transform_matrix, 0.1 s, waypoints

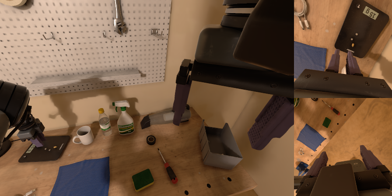R 392 -9 1443, 0 0 -100, 0 -100 0, 94. L 371 687 1028, -1 3 -100, 77 64 1, 22. Base. Camera 241 35 1577, 75 32 -58, 39 -92 0
right matrix: 1.000 0.000 0.000 0.392 0.000 -1.000 0.000 -0.009 0.000 0.000 -1.000 1.443; gripper: 0.094
left matrix: -0.637 0.770 -0.010 0.371 0.770 0.637 0.028 0.687 0.028 0.010 -1.000 1.028; gripper: 0.022
base: 0.000 0.000 0.000

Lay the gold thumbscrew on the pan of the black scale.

right matrix: 1.000 -0.001 0.000 0.392 -0.001 -1.000 0.001 -0.009 0.000 -0.001 -1.000 1.442
left matrix: -0.636 0.771 -0.024 0.367 0.771 0.637 0.017 0.683 0.028 -0.007 -1.000 1.036
